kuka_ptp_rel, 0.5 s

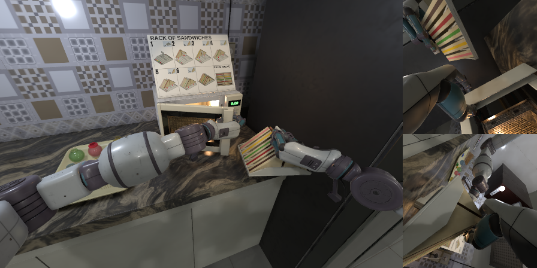R joints 63 84 -51 131 -82 -18 71, 682 -275 243, 100 3 9, -4 99 13, 0, tips 22 48 153, 25 69 154, 9 56 78. L joints 92 30 -72 105 9 -27 -27, 847 -129 206, 98 -16 -8, 16 99 -1, 32, tips 22 -34 153, 31 -86 155, 6 -87 154. Torso joints 440. Base. Head -1 32. Camera 225 -3 527, 85 -2 -53, -2 -100 0

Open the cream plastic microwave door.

R: PTP_REL {A1 -0.03, A2 0.06, A3 0.00, A4 0.00, A5 -0.18, A6 -0.06, A7 0.20}
L: PTP_REL {A1 10.84, A2 14.28, A3 -14.26, A4 8.58, A5 11.86, A6 22.60, A7 -3.17}
L: GRIP(17.2)
SET_base({forward 0.3, left 0.0, turn_left 0.02})
